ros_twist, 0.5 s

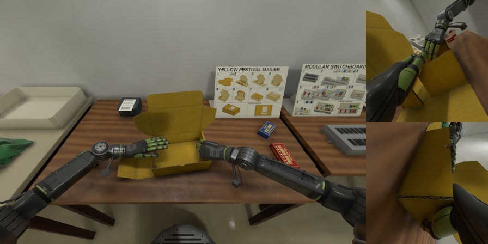R 470 -100 25, 70 11 -70, -2 99 13, 6, tips 8 33 123, 21 54 123, 4 54 126, -12 59 121, -28 60 110. L 428 137 14, 5 -58 -81, -27 78 -57, 30, tips 58 -103 74, 27 -143 97, 4 -154 102, -18 -144 98, -40 -123 86. Base. Head 0 45. Camera 100 0 585, 71 0 -71, 0 -100 0

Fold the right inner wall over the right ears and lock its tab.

right_twist: {linear: {x: -0.007, y: 0.017, z: 0.032}, angular: {x: 0.00, y: 0.00, z: 0.00}}
right_gripper: {position: 0.012}
right_thumb: {thumb_x: -0.018, thumb_y: -0.038, thumb_z: 0.009}
right_index: {index_x: 0.000, index_y: 0.008, index_z: 0.002}
right_middle: {middle_x: 0.000, middle_y: 0.019, middle_z: 0.006}
right_ring: {ring_x: 0.000, ring_y: 0.008, ring_z: 0.000}
right_little: {little_x: -0.001, little_y: 0.009, little_z: 0.001}
left_twist: {linear: {x: -0.033, y: 0.007, z: -0.006}, angular: {x: 0.00, y: 0.00, z: 0.14}}
left_gripper: {position: 0.030}
left_thumb: {thumb_x: -0.003, thumb_y: 0.001, thumb_z: 0.002}
left_index: {index_x: 0.000, index_y: 0.000, index_z: 0.000}
left_middle: {middle_x: 0.000, middle_y: 0.000, middle_z: 0.000}
left_ring: {ring_x: 0.000, ring_y: 0.000, ring_z: 0.000}
left_little: {little_x: 0.000, little_y: -0.001, little_z: -0.003}
cmd_vel: {linear: {x: 0.000, y: 0.000}, angular: {z: 0.000}}
head: {pan: 0.00, tilt: 0.00}
